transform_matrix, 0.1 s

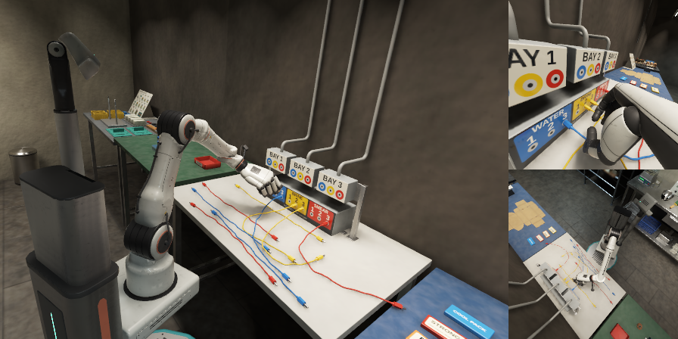R 697 -97 93, 45 -20 -87, -4 -98 20, 4, tips 25 48 155, 25 86 157, 9 62 105, -14 58 93, -31 55 84. Base. Camera -457 -654 686, 81 47 -35, 52 -85 9
matrix: 0.892 -0.041 0.450 0.697 0.056 -0.978 -0.201 -0.097 0.449 0.205 -0.870 0.093; gripper: 0.004; thumb: 0.025 0.048 0.155; index: 0.025 0.086 0.157; middle: 0.009 0.062 0.105; ring: -0.014 0.058 0.093; little: -0.031 0.055 0.084
base: 0.000 0.000 0.000

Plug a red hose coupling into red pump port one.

matrix: 0.882 0.089 0.463 0.696 0.159 -0.981 -0.115 -0.044 0.444 0.175 -0.879 0.092; thumb: 0.024 0.047 0.155; middle: 0.009 0.062 0.106; little: -0.030 0.055 0.084
